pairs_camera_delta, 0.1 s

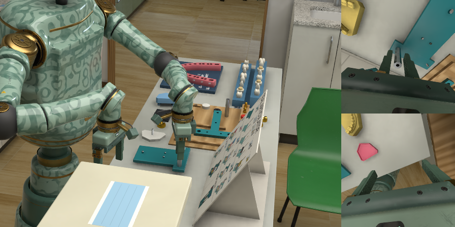R -176 149 1630, -4 90 44, -40 39 -83, 110. L 29 127 1824, -4 90 44, -11 -44 89, 28. Base. Camera 974, 4 -90 -44

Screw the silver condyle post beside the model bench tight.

R: position x=+0 y=+0 z=+0 | L: position x=+0 y=-1 z=+0 rotation rx=+1.3 ry=-26.4 rz=-12.9 | base forward=+0 left=+0 turn_left=+0.0
